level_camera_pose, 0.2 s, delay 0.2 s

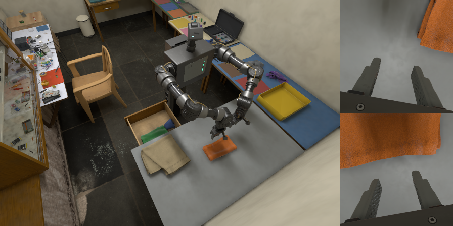R 363 1157 572, 0 100 1, -86 0 -51, 48. L 523 1157 676, 1 100 1, -86 1 -51, 49. Base. Camera 2038, 1 83 56, 100 -1 0
R591789393500600501414500449048 L631789419501600501414501449049 B500500500

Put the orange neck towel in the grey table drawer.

R591789393500600500414500449048 L631789419500600500414500449049 B529498438
